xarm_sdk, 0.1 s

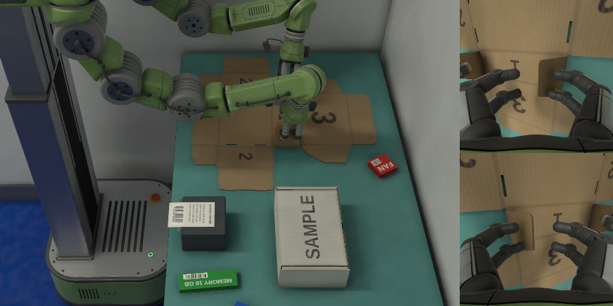R 590 -85 55, -11 36 -93, 4 93 35, 48, tips 18 -32 130, 18 32 131, -18 32 131, -18 -28 131. L 595 71 55, -13 -35 -93, 3 93 -35, 48, tips 18 32 130, 18 -32 130, -18 -32 130, -18 27 131. Base. Camera 411 -1394 1355, 1 68 -74, 100 -1 0
right.set_servo_cartesian([589.9, -85.2, 55.4, 159.2, -6.4, -179.7])
right.set_gripper_position(324)
right.move_thumb(18.4, -32.2, 130.3)
right.move_index(18.4, 32.0, 130.6)
right.move_middle(-18.4, 32.0, 130.6)
right.move_ring(-18.4, -28.3, 131.2)
left.set_servo_cartesian([595.1, 71.1, 55.2, -159.1, -6.1, 175.7])
left.set_gripper_position(321)
left.move_thumb(18.4, 31.7, 130.4)
left.move_index(18.4, -31.9, 130.3)
left.move_middle(-18.4, -31.9, 130.3)
left.move_ring(-18.4, 27.3, 130.9)
base.move(0.0, 0.0, 0.0)

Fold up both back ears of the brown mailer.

right.set_servo_cartesian([588.4, -72.1, 41.4, 159.2, -6.0, -179.2])
right.set_gripper_position(323)
right.move_thumb(18.4, -31.8, 130.1)
right.move_index(18.4, 31.5, 130.3)
right.move_middle(-18.4, 31.5, 130.3)
right.move_ring(-18.4, -32.5, 132.8)
left.set_servo_cartesian([592.4, 58.9, 41.1, -159.1, -6.2, 175.7])
left.move_index(18.4, -31.3, 130.1)
left.move_middle(-18.4, -31.3, 130.1)
left.move_ring(-18.4, 33.3, 132.9)
base.move(0.1, 0.0, 0.0)
